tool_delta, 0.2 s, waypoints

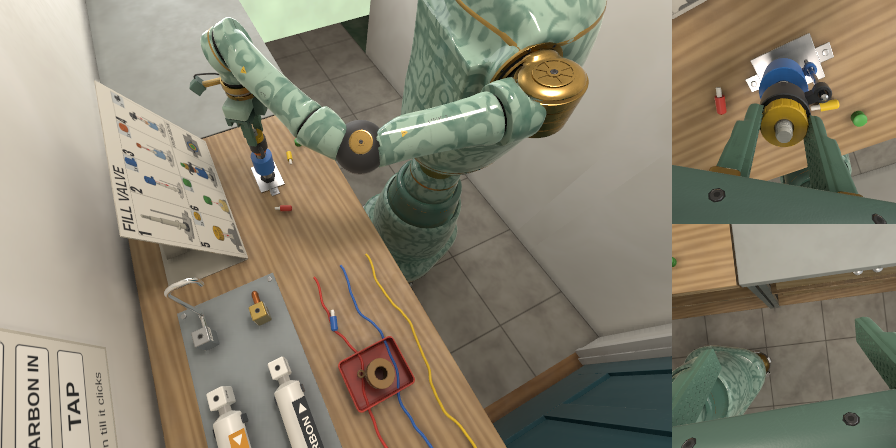R -29 431 982, -39 90 -19, -50 -4 86, 110. L -188 548 529, -1 100 0, 20 0 98, 35. Base. Camera 725, 0 88 47, 100 -1 0

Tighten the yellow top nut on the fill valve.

R500500500 L500501499500500501465
